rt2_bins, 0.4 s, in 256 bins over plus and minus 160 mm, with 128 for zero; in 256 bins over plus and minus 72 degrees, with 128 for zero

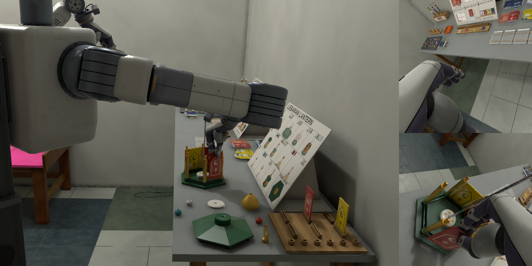R 578 -146 116, 10 -2 -99, 29 96 1, 0, tips 14 41 124, 23 54 125, 6 54 125, -11 42 56, -22 42 51. L 503 368 404, 0 0 -100, -100 0 0, 96, tips 15 12 123, 21 -106 124, 4 -106 125, -13 -107 122, -28 -104 102. Base. Camera -420 -868 528, 75 60 -27, 63 -77 4

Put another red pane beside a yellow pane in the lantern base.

0 130 135 123 130 127 127 255 128 128 128 128 128 128 128 128 128 128 128 128 128 128 128 128 128 128 128 128 128 0 128 128 128 128 128 128 128 128 128 128 128 128 128 128 128 128 128 128
